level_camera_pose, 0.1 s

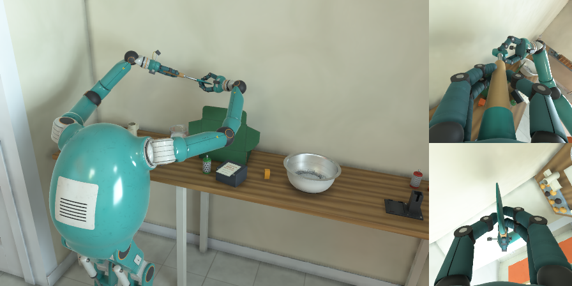R -41 614 1944, -78 9 61, -24 87 -44, 4, tips 0 -10 145, 12 10 146, -12 12 146. L -184 567 1919, 92 36 17, 30 -35 -89, 11, tips 0 15 145, 12 -14 146, -12 -13 145. Base. Camera 1027, 2 45 89, 100 -3 0
R490654736422509561476587456004t500500500i500500500m500500500 L454642730592536517530465411011t500500500i500500500m500500500 B500500500

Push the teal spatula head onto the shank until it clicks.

R488653736420509560477587456000t500530481i500482492m500467479 L453642729592536517530465411000t500468481i500526487m500523488
